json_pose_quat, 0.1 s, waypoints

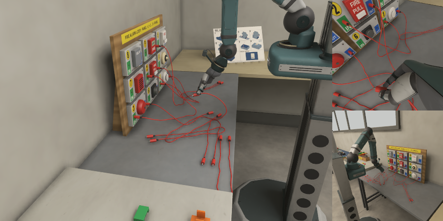R 445 128 959, 30 69 -66, 37 -72 -58, 1, tips 15 35 124, 16 58 125, 7 45 63. Base. Camera 155 1236 1442, 34 -83 -45, -93 -36 -4
{"arm": {"position": [0.445, 0.128, 0.959], "rotation": [0.352, -0.903, -0.124, -0.214], "gripper": 0.001, "thumb": [0.015, 0.035, 0.124], "index": [0.016, 0.058, 0.125], "middle": [0.007, 0.045, 0.063]}, "base": [0.000, 0.000, 0.000]}

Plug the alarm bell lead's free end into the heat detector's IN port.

{"arm": {"position": [0.486, 0.033, 0.976], "rotation": [0.325, -0.911, -0.017, -0.254], "thumb": [0.017, 0.047, 0.120], "index": [0.017, 0.047, 0.122]}}
